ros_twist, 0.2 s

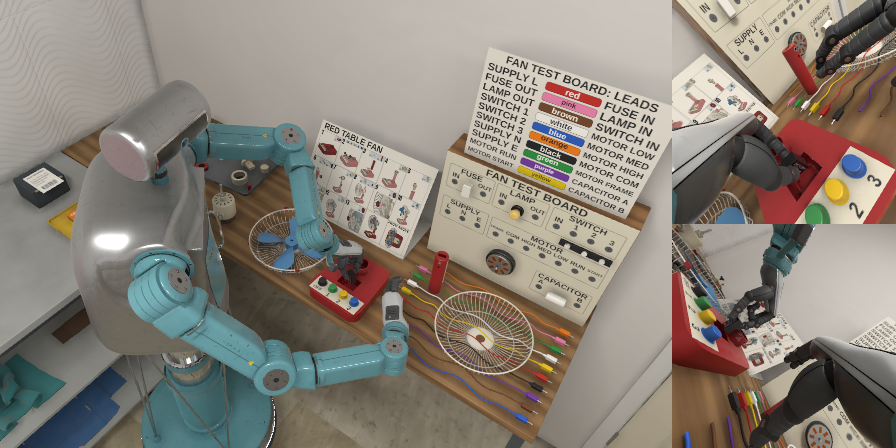R 594 -94 92, 40 59 -70, 2 76 65, 96, tips 15 -12 123, 21 106 124, 4 106 125. L 493 40 76, 5 -7 -100, -89 -45 -1, 4, tips 16 -34 124, 16 -60 125, 7 -45 64. Base. Camera 265 -932 1281, 13 69 -71, 99 -16 2

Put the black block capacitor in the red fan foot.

right_twist: {linear: {x: 0.000, y: 0.000, z: 0.000}, angular: {x: 0.00, y: 0.00, z: 0.00}}
right_gripper: {position: 0.096}
right_thumb: {thumb_x: 0.000, thumb_y: 0.000, thumb_z: 0.000}
right_index: {index_x: 0.000, index_y: 0.000, index_z: 0.000}
right_middle: {middle_x: 0.000, middle_y: 0.000, middle_z: 0.000}
left_twist: {linear: {x: -0.004, y: -0.009, z: -0.011}, angular: {x: -0.07, y: 0.04, z: 0.89}}
left_gripper: {position: 0.000}
left_thumb: {thumb_x: 0.000, thumb_y: 0.000, thumb_z: 0.000}
left_index: {index_x: 0.000, index_y: 0.000, index_z: 0.000}
left_middle: {middle_x: 0.000, middle_y: 0.000, middle_z: 0.000}
cmd_vel: {linear: {x: 0.000, y: 0.000}, angular: {z: 0.00}}
